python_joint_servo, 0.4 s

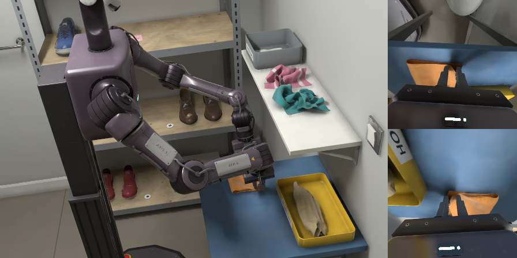R joints 38 18 -50 61 -60 -31 8, 533 -44 26, 10 34 -93, -99 0 -11, 18. L joints 39 22 -54 63 -60 -27 10, 530 65 25, 10 -35 -93, 99 0 10, 18. Torso joints 857. Base. Camera 240 -1318 1207, 4 82 -57, 99 -12 -9
right.servo_j([0.666, 0.309, -0.878, 1.065, -1.048, -0.544, 0.132])
right.gripper.move(0.018)
left.servo_j([0.688, 0.378, -0.942, 1.096, -1.047, -0.463, 0.172])
left.gripper.move(0.018)
torso.move(0.857)
base.move(0.000, 0.000, 0.000)

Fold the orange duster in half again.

right.servo_j([0.654, 0.334, -0.891, 1.112, -0.973, -0.550, 0.096])
right.gripper.move(0.022)
left.servo_j([0.680, 0.398, -0.950, 1.130, -0.981, -0.471, 0.137])
left.gripper.move(0.022)
